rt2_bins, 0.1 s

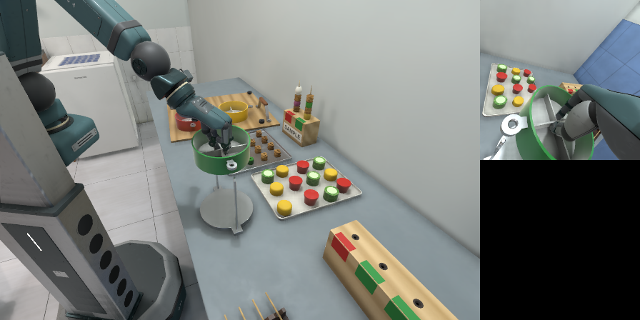R -36 -554 1057, 8 -10 -99, -33 -94 6, 0, tips 16 37 124, 16 56 125, 6 45 63. Base. Camera -522 -677 1382, 80 13 -58, 14 -99 -2

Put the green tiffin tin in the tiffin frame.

0 128 128 124 128 128 128 254 128 128 128 128 128 128 128 128 128 128 128 128
